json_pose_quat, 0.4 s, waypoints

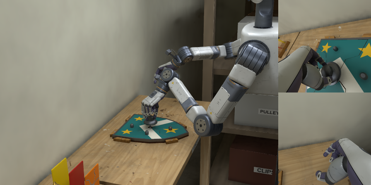R 600 -220 150, 28 40 -87, 81 -59 -1, 28, tips 15 17 124, 15 76 125, 7 44 74, -10 40 66, -21 39 60. L 539 95 75, 0 0 -100, -71 -70 0, 17, tips 15 -23 125, 15 -66 126, 7 -44 67, -10 -41 60, -21 -40 54. Camera -47 1657 791, 36 -87 -33, -93 -37 -3
{"right": {"position": [0.600, -0.220, 0.150], "rotation": [0.116, -0.863, -0.439, -0.222], "gripper": 0.028, "thumb": [0.015, 0.017, 0.124], "index": [0.015, 0.076, 0.125], "middle": [0.007, 0.044, 0.074], "ring": [-0.010, 0.040, 0.066], "little": [-0.021, 0.039, 0.060]}, "left": {"position": [0.539, 0.095, 0.075], "rotation": [0.001, -0.923, 0.385, 0.001], "gripper": 0.017, "thumb": [0.015, -0.023, 0.125], "index": [0.015, -0.066, 0.126], "middle": [0.007, -0.044, 0.067], "ring": [-0.010, -0.041, 0.060], "little": [-0.021, -0.040, 0.054]}}

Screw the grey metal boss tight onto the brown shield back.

{"right": {"gripper": 0.029, "thumb": [0.015, 0.016, 0.124]}, "left": {"position": [0.541, 0.094, 0.065], "rotation": [-0.001, -0.923, 0.386, -0.001], "gripper": 0.002, "thumb": [0.015, -0.029, 0.124], "index": [0.016, -0.061, 0.124]}}
